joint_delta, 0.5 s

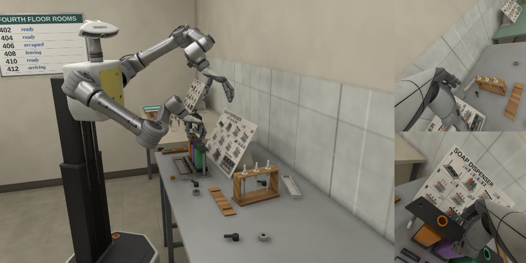R joints 58 13 -77 110 21 -91 72, 517 148 1006, 5 -7 -100, 89 46 1, 38, tips 14 22 134, 26 76 136, 7 77 135, -12 47 60. L joints 115 36 -96 80 -95 66 -108, 673 -41 1269, 0 0 -100, -100 0 0, 104, tips 9 10 133, 25 -112 135, 6 -113 135, -11 -113 131. Torso joints 857. Base. Camera 941 -1422 1550, -24 92 -30, 97 25 -3

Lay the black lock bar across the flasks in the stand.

R493499494491492509500485t498529492i498485496m499486495r500500500 B500500500
